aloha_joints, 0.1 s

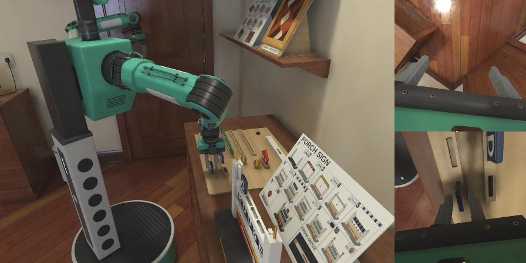R joints 76 89 -120 129 -122 57 -5, 304 -429 58, 0 0 -100, 82 -58 0, 28. L joints 128 69 -111 115 108 -98 44, 477 376 434, 0 0 -100, 0 100 0, 110. Torso joints 671. Base. Camera -369 -1130 705, 58 68 -44, 74 -67 -5
[2.236, 1.209, -1.934, 2.002, 1.886, -1.716, 0.773, 1.00, 1.329, 1.559, -2.102, 2.252, -2.125, 0.996, -0.095, 0.25, 0.671, 0.000, 0.000, 0.000]

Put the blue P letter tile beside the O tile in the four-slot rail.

[2.236, 1.209, -1.934, 2.002, 1.886, -1.716, 0.773, 1.00, 1.330, 1.560, -2.102, 2.252, -2.122, 0.997, -0.097, 0.00, 0.671, 0.000, 0.000, 0.000]
